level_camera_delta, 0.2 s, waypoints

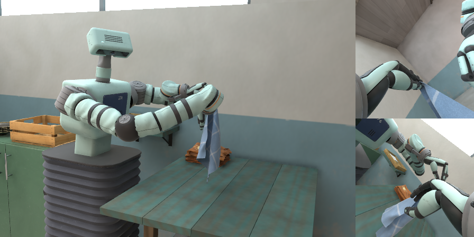R 97 229 1265, 0 91 42, -1 -42 91, 25, tips 13 21 104, 18 58 105, 3 58 106. L 148 139 1363, 77 58 -28, -55 82 19, 0, tips 13 -35 106, 20 -41 105, 3 -40 106. Base. Camera 1324, 0 16 99, 100 -3 0

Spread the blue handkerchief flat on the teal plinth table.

R500500500500500500501t500499500i500501500m500499500 Lt501486495i497508497m501504497 B500500500
